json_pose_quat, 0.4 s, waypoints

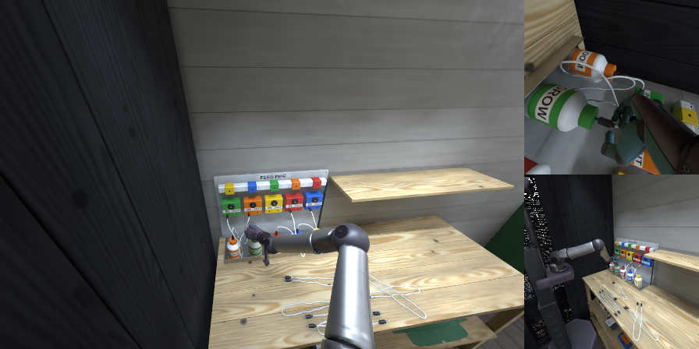R 756 85 179, 85 -24 -47, 27 96 0, 9, tips 18 29 107, 17 64 108, 6 43 75, -10 40 66, -21 39 60. Base. Camera 34 141 929, 87 -11 -47, -13 -99 0
{"arm": {"position": [0.756, 0.085, 0.179], "rotation": [0.509, 0.117, 0.850, -0.071], "gripper": 0.009, "thumb": [0.018, 0.029, 0.107], "index": [0.017, 0.064, 0.108], "middle": [0.006, 0.043, 0.075], "ring": [-0.010, 0.040, 0.066], "little": [-0.021, 0.039, 0.060]}, "base": [0.000, 0.000, 0.000]}

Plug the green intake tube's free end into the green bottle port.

{"arm": {"position": [0.753, 0.086, 0.174], "rotation": [0.408, 0.124, 0.903, -0.057], "gripper": 0.010, "thumb": [0.017, 0.029, 0.107], "middle": [0.006, 0.044, 0.075]}}
